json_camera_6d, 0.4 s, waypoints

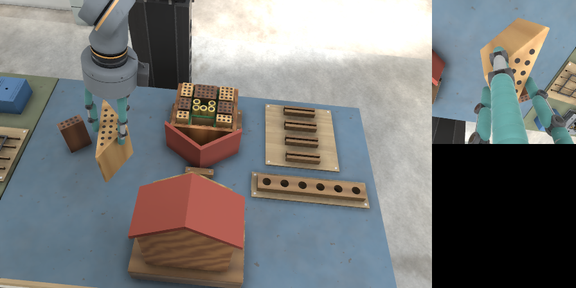R -231 -38 784, -19 61 77, -41 67 -62, 60. Base. Camera 1666, 6 -58 -81
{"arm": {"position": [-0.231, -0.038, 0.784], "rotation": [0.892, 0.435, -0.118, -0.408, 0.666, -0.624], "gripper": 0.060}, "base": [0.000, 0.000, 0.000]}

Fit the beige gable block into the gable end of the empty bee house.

{"arm": {"position": [-0.156, -0.060, 0.804], "rotation": [0.458, 0.792, -0.404, -0.868, 0.299, -0.397], "gripper": 0.048}, "base": [0.000, 0.000, 0.000]}
